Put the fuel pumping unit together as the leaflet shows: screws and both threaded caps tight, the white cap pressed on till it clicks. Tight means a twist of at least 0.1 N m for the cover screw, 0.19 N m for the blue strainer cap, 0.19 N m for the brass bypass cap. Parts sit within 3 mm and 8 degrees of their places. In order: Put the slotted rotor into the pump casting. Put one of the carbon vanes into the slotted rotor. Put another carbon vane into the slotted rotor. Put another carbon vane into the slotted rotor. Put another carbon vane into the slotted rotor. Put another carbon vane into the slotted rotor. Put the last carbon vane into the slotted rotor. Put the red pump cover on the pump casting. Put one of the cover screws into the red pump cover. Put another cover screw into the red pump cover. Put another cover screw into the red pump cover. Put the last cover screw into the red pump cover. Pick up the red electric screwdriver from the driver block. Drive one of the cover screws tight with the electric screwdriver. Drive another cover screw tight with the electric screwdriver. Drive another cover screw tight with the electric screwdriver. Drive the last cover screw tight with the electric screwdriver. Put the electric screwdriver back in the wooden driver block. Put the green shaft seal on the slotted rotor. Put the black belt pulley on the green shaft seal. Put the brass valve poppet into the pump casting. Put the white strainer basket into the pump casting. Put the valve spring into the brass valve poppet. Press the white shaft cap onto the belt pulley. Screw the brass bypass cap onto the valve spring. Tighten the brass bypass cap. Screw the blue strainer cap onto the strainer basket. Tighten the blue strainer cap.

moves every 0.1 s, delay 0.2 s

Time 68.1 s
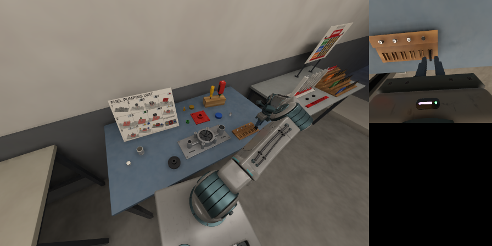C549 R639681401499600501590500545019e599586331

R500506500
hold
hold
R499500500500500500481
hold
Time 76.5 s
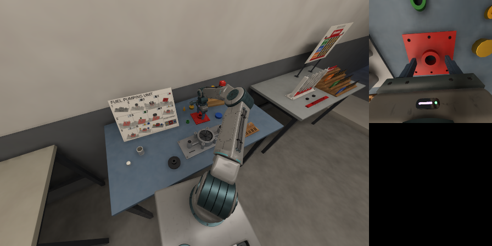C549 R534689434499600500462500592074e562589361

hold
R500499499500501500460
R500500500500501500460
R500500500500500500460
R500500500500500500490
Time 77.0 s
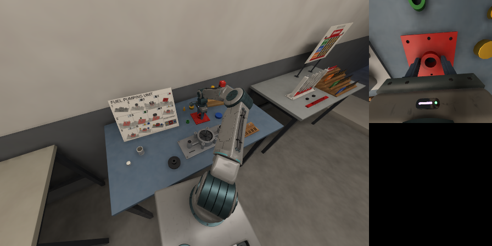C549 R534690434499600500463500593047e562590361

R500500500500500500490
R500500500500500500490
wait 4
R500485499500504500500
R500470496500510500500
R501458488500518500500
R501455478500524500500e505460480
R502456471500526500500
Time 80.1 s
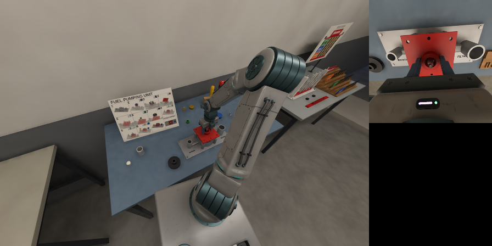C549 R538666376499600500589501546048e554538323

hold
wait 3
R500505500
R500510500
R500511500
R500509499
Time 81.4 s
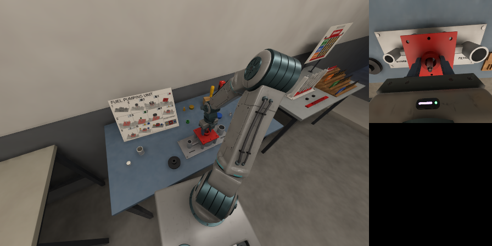C549 R538670377498600501589501546048e555540326

R500494499
R500491499
R500493500
hold
hold
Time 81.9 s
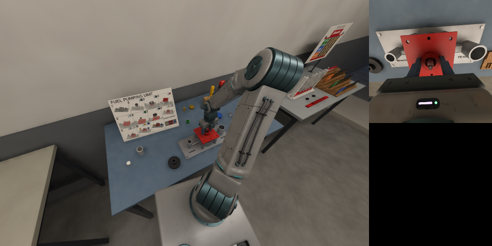C549 R538667376499600500589501546048e554539324

hold
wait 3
R501503500
R501507500501500500500
R500509500
R500507499
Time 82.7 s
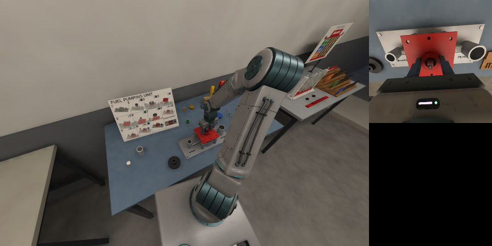C549 R538669376499600501589501546048e554539325

R500506499
R499506499
hold
hold
R499502499
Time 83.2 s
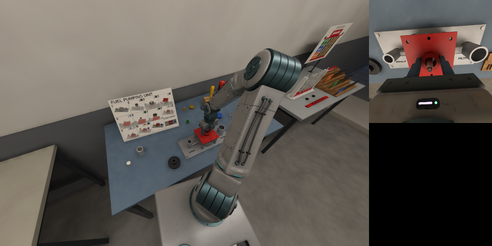C549 R538670377499600502589500546048e554540326

R499498499
R499494499
R500491499
R501493500
hold
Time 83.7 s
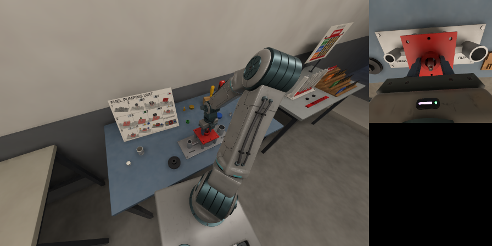C549 R538668376499600501589500546048e554539324

hold
R500498500
hold
hold
hold
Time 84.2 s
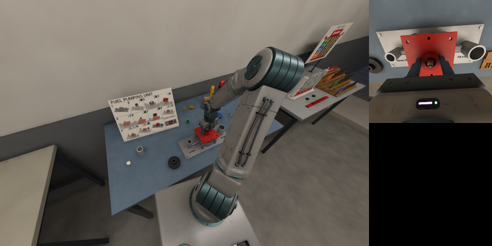C549 R538667376499600501589500546048e554538324

R500503500
R500507500501500500500
R499509501
R499508500
hold
hold
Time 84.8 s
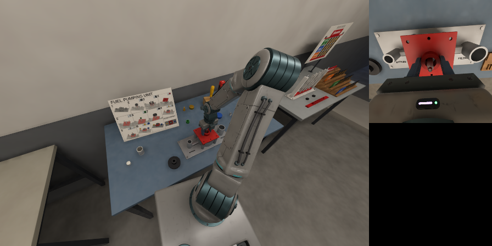C549 R538670377499600502589500546048e554539326

R500501499e502502500
R500497499e502500497
R500493499
R499491500
R500493500
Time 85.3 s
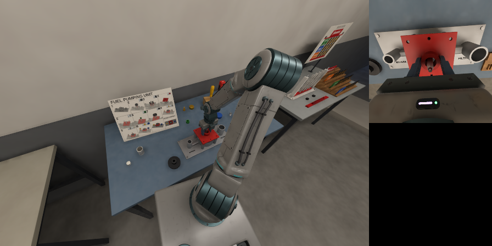C549 R538669376499600502589500546048e555539324

hold
hold
hold
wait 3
R500504499501500500500
R500508499501500501500
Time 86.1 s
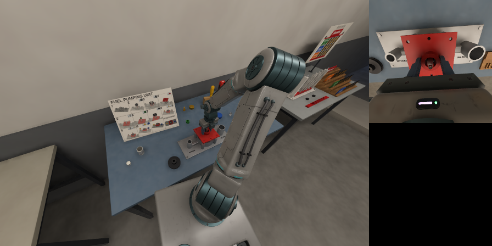C549 R538667376499600502589500546048e554538323

R500509499
R500508500
hold
hold
R500499499
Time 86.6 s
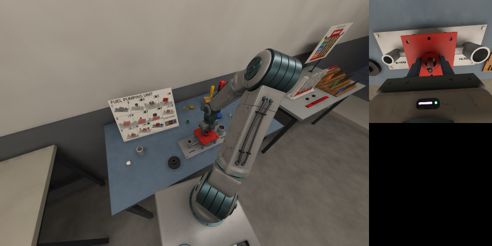C549 R538672376498600503589500546048e555540326

hold
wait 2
R500503500
R500507500
R500506500
hold
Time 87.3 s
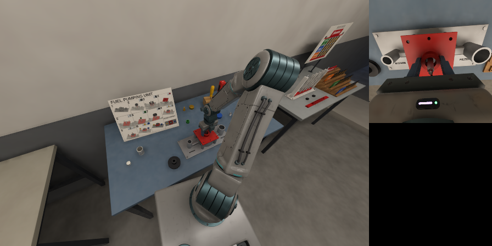C549 R538673376498600503589500546048e555541328

R500499499
hold
R500500499500500500518
hold
R500500500
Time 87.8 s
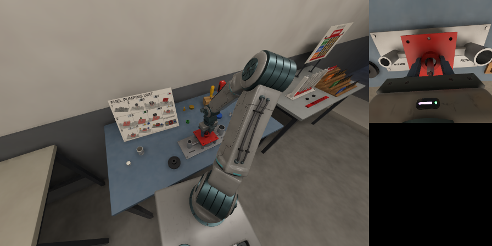C549 R538674376498600503589500546055e555541328

hold
hold
hold
R500487500
R502475498
R512478490
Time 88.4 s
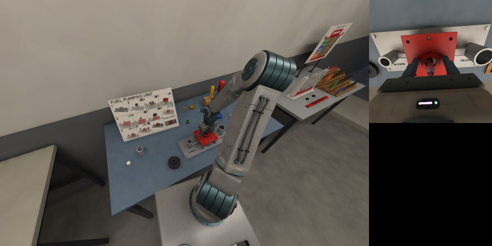C549 R538672376498600503589500546066e555540326

R523490481
R534499477
R542503475
R546505477499500500500
R548506483499501500460e525504485
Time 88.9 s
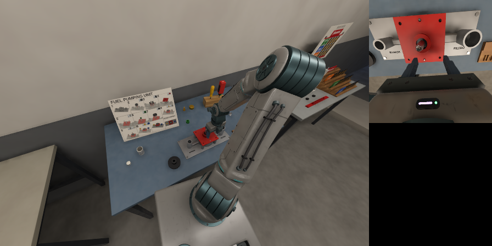C549 R552667367498600503589500546066e560535315

R549508491499501499460e528509490
R550509498499500499462e528512495
R548510508
R546511517
R542511525
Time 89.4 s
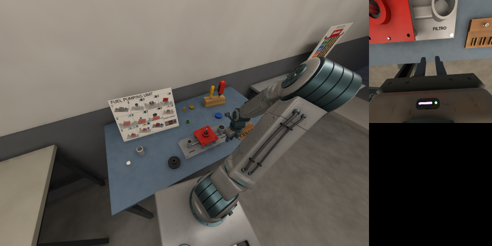C549 R578671364498600502589500546024e575541311

R538511532
R532511538499501499500
R527511542
R521510544
R516510542e511531524
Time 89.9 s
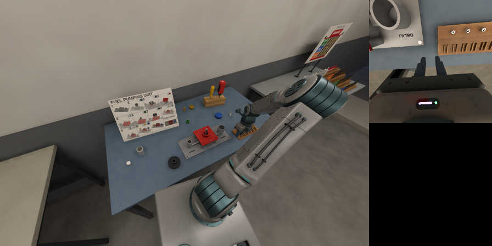C549 R598678381499600500589501545024e586556320

R510509534
R506507524500500500500
R502503512
R500501504
R501500500
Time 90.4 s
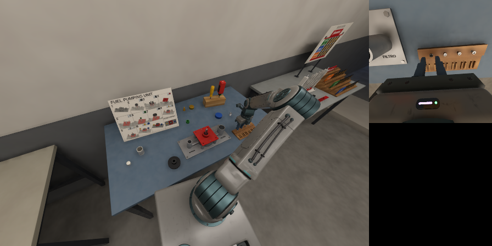C549 R603682397498600500589501545024e590568329

hold
hold
hold
hold
R500505500
R500511500
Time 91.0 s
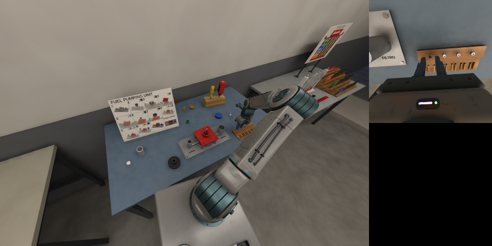C549 R603682397499600500589501545024e590568329

R500513500
R499511501
R499506501
R499502500
hold
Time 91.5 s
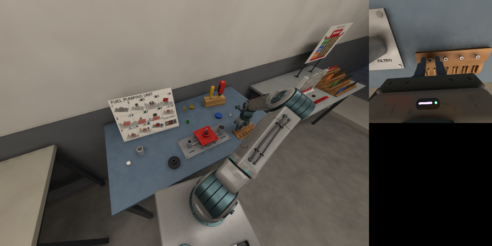C549 R603687397499600500589501545024e590571331

R500500500500500500476
R500500500
hold
hold
hold
hold
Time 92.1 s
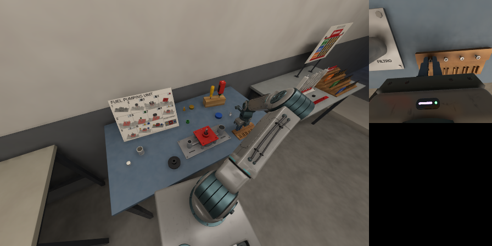C549 R603688397499600500589501545010e590571331

R500485500
R498469501
R488462503
R476465506
R464472509
R456479508
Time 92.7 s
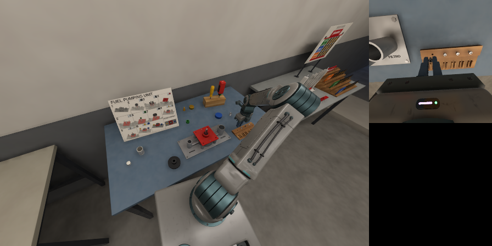C549 R598673398499600501589501545010e585562328

R451485505e479485503
R450489502e479486503
R450493499e478487504
R449495497e477487504
R450497494e477488503
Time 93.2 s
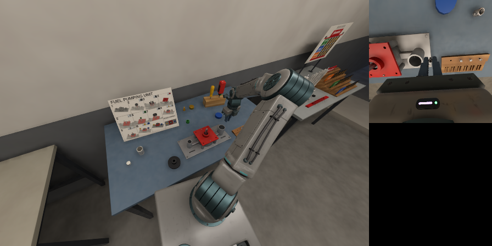C549 R572665401499600500589501545010e573553330

R450498491e477488502
R451500488e478488502
R451501485e477489501
R452502482e477490500
R454503479e477491500
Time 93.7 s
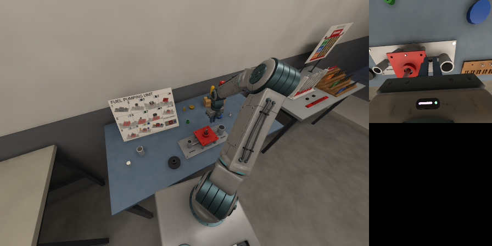C549 R545665395499600500589501545010e560546331

R457504477e478491500
R461506477e479493500
R471507481e484496501
R481506487e490498501
R491504493
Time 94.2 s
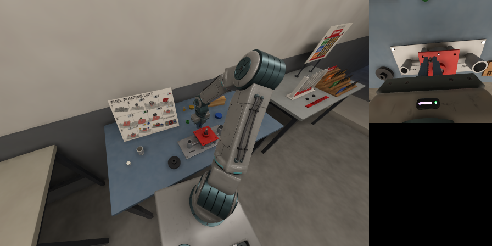C549 R524667384499600500589501545010e549542331

hold
R500500499
hold
hold
hold
hold
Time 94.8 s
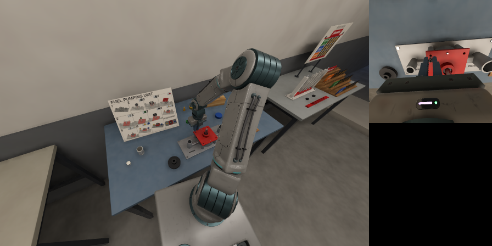C549 R521668382499600500589501545010e548541331

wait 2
R500505500
R500510500
R500511500
R500509500
R500508500
R500507500
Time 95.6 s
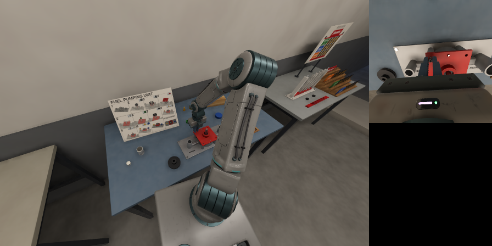C549 R521672382499600500589501545010e547544334

R500504500
hold
hold
R500501500499500500514
R500501500499500500512
hold
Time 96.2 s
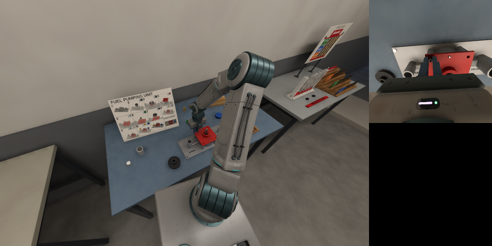C549 R521674382499600500589501545010e547545335

hold
hold
hold
R503489503
R510480507
R524481516501500500503
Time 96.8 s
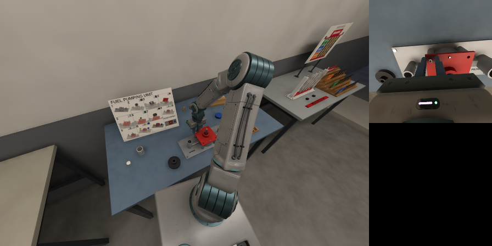C549 R521674382499600499589502545022e548544334

R537488524
R545494526
R547498524e527513502
R549500521e527514502
R550502519e525514502
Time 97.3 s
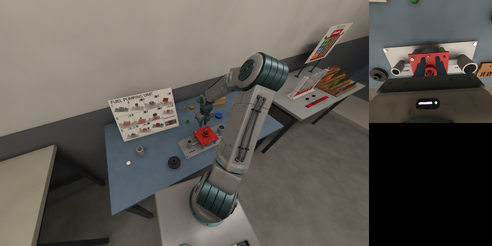C549 R538667392499600500589501545025e559546332

R550503516e524515502
R551505514e525516501
R552506511e524516500
R552506509e523517500
R552507506e523517499
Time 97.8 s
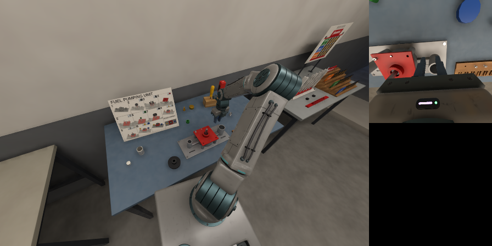C549 R566668402498600500589501545025e572555333

R552509504e524518498
R552511501e523519497
R551512499e522520497
R549514496e522521496
R545516495e520520496
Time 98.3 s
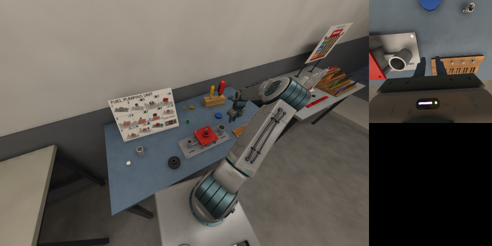C549 R594673404498600500589501545025e585565332

R533517495500501499500e515517498
R520515496
R508509497
hold
R500500500
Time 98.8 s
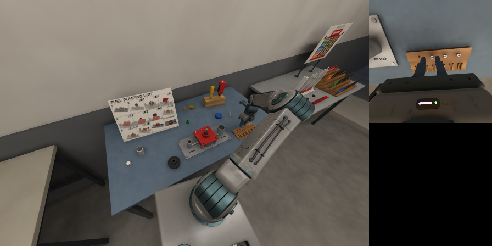C549 R612682401499600500590501545025e592573331

hold
hold
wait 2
R499506500
R499512500
R500514500
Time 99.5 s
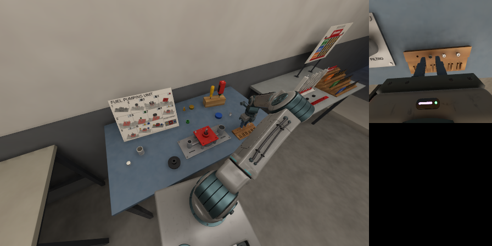C549 R612682402499600500590500544025e592574331

R501510500
R500506500
hold
R500500500
R500499500500500500475
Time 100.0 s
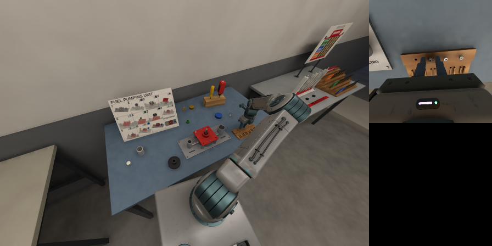C549 R612688401499600500590501544025e593577333

hold
R500500500
hold
hold
R499500500
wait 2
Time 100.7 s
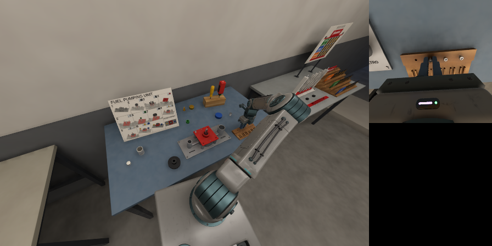C549 R612688402499600500590501544010e593576333

hold
R500486500
R497473501
R482473507
R465482513
R454487515
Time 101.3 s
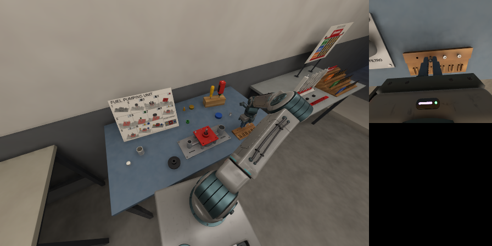C549 R611680402500600500590500544010e590571332

R449487511
R447488505e479484505
R446489502
R447490497
R447491492
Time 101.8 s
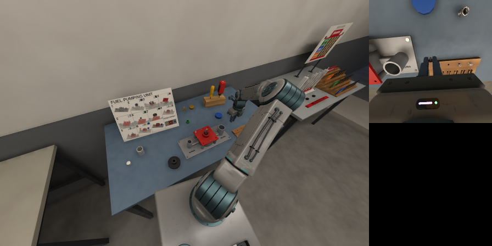C549 R585673407500600500590500544010e578562336

R448492487
R449492483
R452494479
R457496476e482483493
R467499479
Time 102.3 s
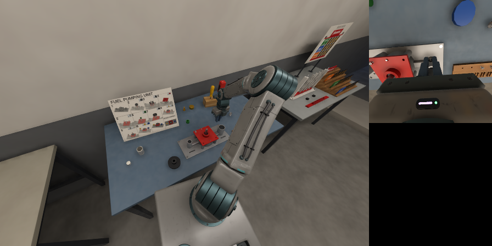C549 R556668401500600500590500544010e564551334

R478501484
R489502492
R497501497
hold
hold
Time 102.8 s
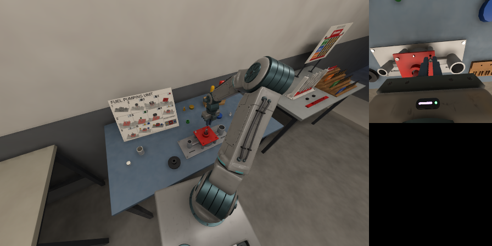C549 R544668393499600500590501544010e560547333

hold
hold
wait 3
R500505500
R500510500
R500511500
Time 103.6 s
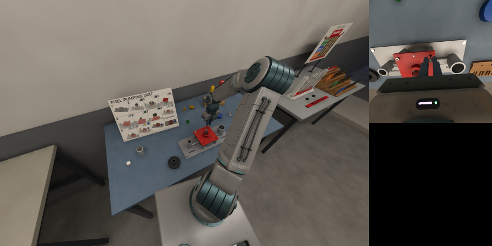C549 R544669393499600500590501544010e560547333

R500509500
R500508500
R500507500
R500504500
hold
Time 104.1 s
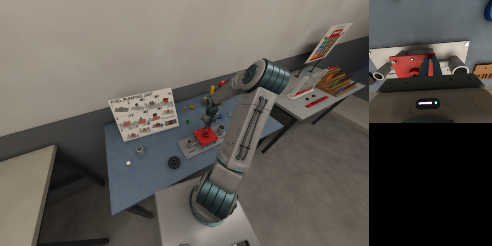C549 R544674393499600500590501544010e560550336

R500501500
hold
R500501500499500500514
R500501500499500500512
hold
hold
